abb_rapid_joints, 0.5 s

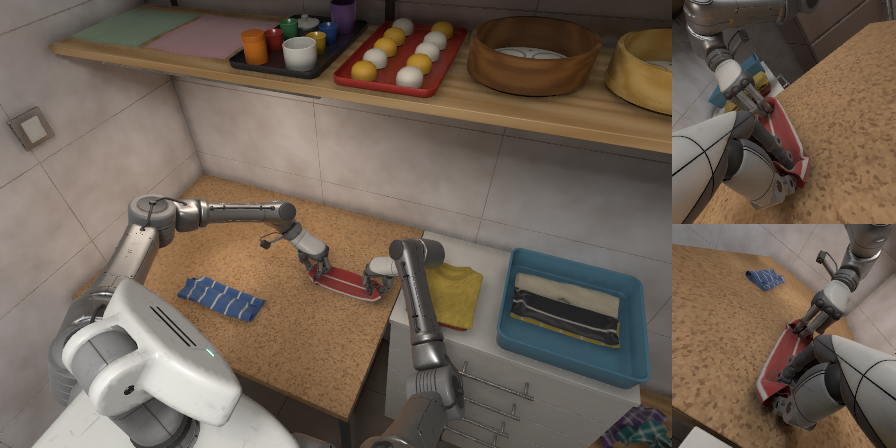R joints 45 14 -21 76 65 -87 -53, 682 -42 816, 0 7 -100, 0 100 7, 2, tips 18 44 132, 26 64 135, 7 61 134, -11 47 60. L joints 73 48 -86 78 129 -46 -68, 678 153 817, 1 -7 -100, 0 100 -7, 1, tips 17 -40 133, 25 -56 135, 7 -58 135, -11 -46 60. Torso joints 712. Base. Camera -17 -282 1806, 64 33 -69, 41 -91 -5
T_ROB_R: MoveAbsJ [44.8,13.7,-20.9,76.1,64.9,-86.8,-53.1], vmax, fine, tool0;
T_ROB_R: g_MoveTo 2.1;
T_ROB_R: Set_thumb [17.7,44.2,132.3];
T_ROB_R: Set_index [25.6,63.6,135.0];
T_ROB_R: Set_middle [7.0,61.4,134.4];
T_ROB_R: Set_ring [-11.2,46.5,60.5];
T_ROB_L: MoveAbsJ [73.0,48.0,-86.1,78.0,129.4,-45.5,-68.3], vmax, fine, tool0;
T_ROB_L: g_MoveTo 0.7;
T_ROB_L: Set_thumb [17.0,-40.4,132.8];
T_ROB_L: Set_index [25.0,-56.2,135.0];
T_ROB_L: Set_middle [7.3,-58.4,134.8];
T_ROB_L: Set_ring [-10.7,-46.2,60.0];
Set_torso [711.9];
Set_base [0.0,0.0,0.0];

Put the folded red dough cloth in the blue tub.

T_ROB_R: MoveAbsJ [45.1,14.1,-20.6,78.0,65.1,-88.1,-51.4], vmax, fine, tool0;
T_ROB_R: g_MoveTo 0.0;
T_ROB_R: Set_thumb [17.7,54.9,128.3];
T_ROB_R: Set_index [24.2,55.2,132.2];
T_ROB_R: Set_middle [6.4,55.4,131.8];
T_ROB_R: Set_ring [-11.1,46.1,60.4];
T_ROB_L: MoveAbsJ [74.0,48.9,-86.1,79.5,129.0,-45.9,-66.8], vmax, fine, tool0;
T_ROB_L: g_MoveTo 0.5;
T_ROB_L: Set_thumb [18.0,-54.5,128.6];
T_ROB_L: Set_index [23.3,-48.5,132.0];
T_ROB_L: Set_middle [6.3,-49.9,131.3];
T_ROB_L: Set_ring [-10.7,-46.3,60.3];
Set_base [0.0,-0.1,0.0];
